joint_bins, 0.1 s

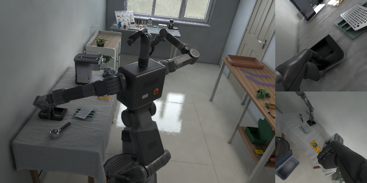R joints 65 98 -39 112 125 -82 -34, 304 -390 1213, 1 0 -100, 58 82 0, 0, tips 13 42 123, 21 50 125, 3 51 126, -12 51 122, -28 53 110. L joints 62 45 -99 39 140 -44 -80, 525 426 774, -6 6 -100, -70 71 8, 18, tips 15 -29 124, 24 -63 126, 6 -60 124, -10 -40 65, -21 -39 59. Torso joints 375. Base. Camera -830 869 1887, 59 -61 -53, -67 -73 10

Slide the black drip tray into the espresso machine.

128 128 128 128 128 128 128 0 128 128 128 128 128 128 128 128 128 128 128 128 128 128 128 128 128 128 128 128 128 128 0 128 128 128 128 128 128 128 128 128 128 128 127 128 128 128 128 128 128 128
